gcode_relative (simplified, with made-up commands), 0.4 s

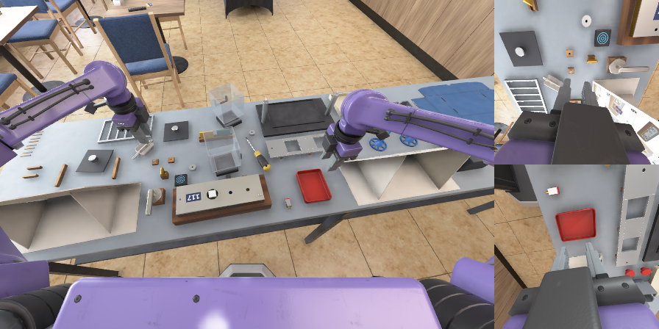R 450 -253 184, 1 0 -100, 98 18 1, 34. L 546 339 191, 1 0 -100, -100 6 -1, 24. Base. Head 0 57. Camera 120 0 682, 54 0 -84, 0 -100 0

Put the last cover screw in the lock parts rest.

T2 G91 G1 X-37.4 Y-87.2 Z0.1 A-0.3 B-0.3 C-15.0 S23.9
